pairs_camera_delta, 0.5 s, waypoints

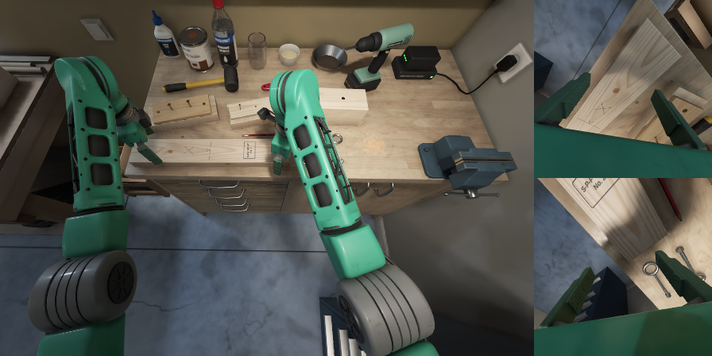R 54 -68 613, 0 37 93, 41 -85 33, 104. L -349 -99 626, 0 37 93, -41 -85 34, 104. Base. Camera 632, 0 -37 -93

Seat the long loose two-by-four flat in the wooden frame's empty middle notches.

R: position x=-54 y=-39 z=+22 rotation rx=-0.2 ry=-9.5 rz=-22.6 | L: position x=-26 y=-8 z=+9 rotation rx=+0.1 ry=+8.8 rz=+22.2 | base forward=+0 left=+0 turn_left=+0.0
